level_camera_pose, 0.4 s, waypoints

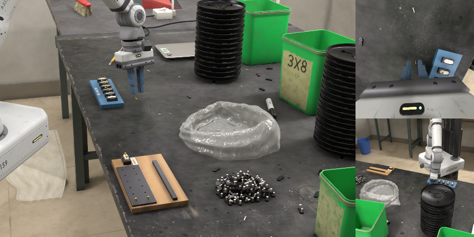R -106 593 1501, 9 99 -13, -81 0 -59, 16. Camera 1385, 1 42 91, 100 -3 0
R473648625509599487419500441016

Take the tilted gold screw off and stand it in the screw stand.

R472649626531587461421500438010
